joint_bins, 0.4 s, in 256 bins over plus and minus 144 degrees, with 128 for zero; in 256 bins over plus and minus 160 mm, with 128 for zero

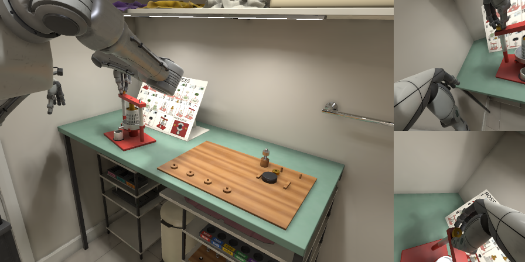R joints 57 16 -65 98 27 -81 61, 628 110 1065, 0 -1 -100, 92 39 -1, 22, tips 15 31 134, 25 70 135, 7 68 134, -11 47 60. L joints -6 13 -36 144 -30 -114 55, 370 238 1032, 0 0 -100, -82 -57 0, 104, tips 9 10 133, 25 -112 135, 6 -113 135, -11 -113 131. Torso joints 903. Base. Camera -315 -719 1370, 84 38 -38, 43 -90 3

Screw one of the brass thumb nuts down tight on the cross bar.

134 134 127 124 160 147 81 54 128 128 128 128 129 128 128 129 128 128 128 128 128 128 128 128 128 128 128 255 128 128 128 128 128 128 128 128 128 128 128 128 128 128 128 128
